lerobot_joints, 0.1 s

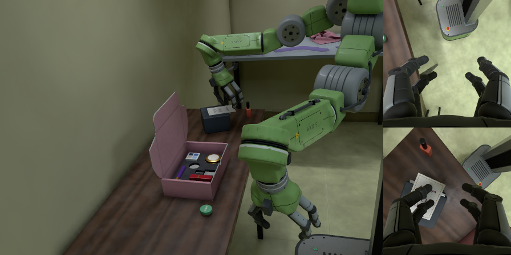R joints 0 4 53 32 124 131 -9, 492 -231 126, -26 -14 -95, -75 65 11, 57, tips 18 -36 147, 18 37 147, -18 36 147, -18 -37 147. L joints 63 -15 57 55 77 -161 -5, 242 472 143, -9 -35 -93, -97 26 -1, 95, tips 19 67 147, 18 -44 147, -18 -29 146, -18 49 146. Torso joints 833. Base. Camera 200 1069 673, 31 -84 -44, -95 -29 -12
{"right_j1.pos": 0.0, "right_j2.pos": 4.1, "right_j3.pos": 52.5, "right_j4.pos": 32.3, "right_j5.pos": 124.1, "right_j6.pos": 131.4, "right_j7.pos": -8.5, "right_grip.pos": 45, "right_thumb_x.pos": 18.4, "right_thumb_y.pos": -36.3, "right_thumb_z.pos": 146.6, "right_index_x.pos": 18.4, "right_index_y.pos": 37.0, "right_index_z.pos": 146.8, "right_middle_x.pos": -18.4, "right_middle_y.pos": 36.2, "right_middle_z.pos": 146.7, "right_ring_x.pos": -18.4, "right_ring_y.pos": -36.7, "right_ring_z.pos": 146.7, "left_j1.pos": 63.1, "left_j2.pos": -15.0, "left_j3.pos": 57.5, "left_j4.pos": 54.6, "left_j5.pos": 76.8, "left_j6.pos": -161.2, "left_j7.pos": -5.1, "left_grip.pos": 76, "left_thumb_x.pos": 18.8, "left_thumb_y.pos": 67.3, "left_thumb_z.pos": 147.0, "left_index_x.pos": 18.4, "left_index_y.pos": -44.2, "left_index_z.pos": 146.6, "left_middle_x.pos": -18.4, "left_middle_y.pos": -29.3, "left_middle_z.pos": 146.5, "left_ring_x.pos": -18.4, "left_ring_y.pos": 48.6, "left_ring_z.pos": 146.3, "t1.pos": 832.7, "forward.pos": 0.0, "left.pos": 0.0, "turn_left.pos": 0.0}

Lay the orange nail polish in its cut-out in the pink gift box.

{"right_j1.pos": 2.9, "right_j2.pos": 8.9, "right_j3.pos": 48.8, "right_j4.pos": 28.9, "right_j5.pos": 121.0, "right_j6.pos": 133.1, "right_j7.pos": -3.7, "right_grip.pos": 45, "right_thumb_x.pos": 18.4, "right_thumb_y.pos": -36.6, "right_thumb_z.pos": 146.7, "right_index_x.pos": 18.4, "right_index_y.pos": 36.9, "right_index_z.pos": 146.9, "right_middle_x.pos": -18.4, "right_middle_y.pos": 36.6, "right_middle_z.pos": 146.7, "right_ring_x.pos": -18.4, "right_ring_y.pos": -37.2, "right_ring_z.pos": 146.7, "left_j1.pos": 63.1, "left_j2.pos": -15.0, "left_j3.pos": 57.5, "left_j4.pos": 54.6, "left_j5.pos": 76.8, "left_j6.pos": -161.3, "left_j7.pos": -5.1, "left_grip.pos": 76, "left_thumb_x.pos": 18.8, "left_thumb_y.pos": 67.0, "left_thumb_z.pos": 147.0, "left_index_x.pos": 18.4, "left_index_y.pos": -43.8, "left_index_z.pos": 146.5, "left_middle_x.pos": -18.4, "left_middle_y.pos": -29.5, "left_middle_z.pos": 146.5, "left_ring_x.pos": -18.4, "left_ring_y.pos": 48.9, "left_ring_z.pos": 146.3, "t1.pos": 832.7, "forward.pos": 0.1, "left.pos": -0.1, "turn_left.pos": 0.0}
